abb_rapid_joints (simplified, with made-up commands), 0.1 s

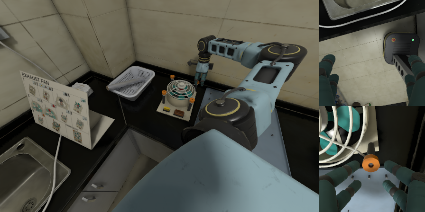R joints 54 104 -68 82 95 -86 55, 281 -652 120, -14 -3 -99, 24 -97 0, 38, tips 19 -27 131, 19 27 131, -19 26 131, -19 -26 131. L joints 91 114 -54 136 -62 115 -62, 231 391 296, 0 0 -100, 0 -100 0, 112, tips 19 66 131, 19 -66 131, -19 -66 131, -19 66 131. Torso joints 636. Base. Head -48 51. Camera 102 -57 565, 42 -46 -78, -74 -67 0
T_ROB_R: MoveAbsJ [54.3,103.9,-67.6,81.7,95.1,-85.9,55.5], v10, fine, tool0;
T_ROB_R: g_MoveTo 37.6;
T_ROB_R: Set_thumb [18.6,-26.9,131.4];
T_ROB_R: Set_index [18.6,26.9,130.9];
T_ROB_R: Set_middle [-18.6,26.3,130.7];
T_ROB_R: Set_ring [-18.6,-26.3,130.9];
T_ROB_L: MoveAbsJ [91.1,113.8,-54.1,135.5,-62.0,115.3,-61.9], v10, fine, tool0;
T_ROB_L: g_MoveTo 111.7;
T_ROB_L: Set_thumb [18.6,66.1,131.0];
T_ROB_L: Set_index [18.6,-66.1,131.0];
T_ROB_L: Set_middle [-18.6,-66.1,131.0];
T_ROB_L: Set_ring [-18.6,66.1,131.0];
Set_torso [636.2];
Set_base [0.0,0.0,0.0];
Set_head [-48.0,51.3];

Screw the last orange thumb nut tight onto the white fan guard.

T_ROB_R: MoveAbsJ [56.0,105.4,-69.3,84.7,92.1,-82.2,25.1], v150, fine, tool0;
T_ROB_R: g_MoveTo 37.3;
T_ROB_R: Set_thumb [18.6,-26.9,131.5];
T_ROB_R: Set_index [18.6,26.8,130.9];
T_ROB_R: Set_middle [-18.6,26.0,130.8];
T_ROB_R: Set_ring [-18.6,-25.9,130.9];
